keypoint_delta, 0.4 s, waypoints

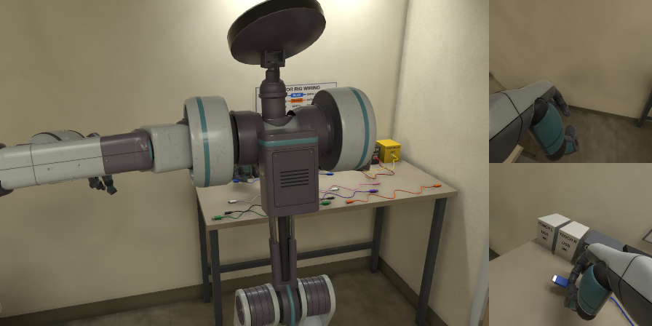R -38 785 1790, -24 96 -11, -41 0 91, 0, tips 24 46 134, 29 65 136, 9 55 81. L -519 600 1296, 15 97 20, 79 0 -61, 11, tips 24 -36 134, 26 -81 135, 8 -54 93. Base. Camera 817, -1 36 93, 100 2 0

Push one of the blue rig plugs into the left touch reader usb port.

R476474479490499515502499519t502511494i501490494m500501498 L500500500503500497496500503t500501500i500500500m500501500 B500500500
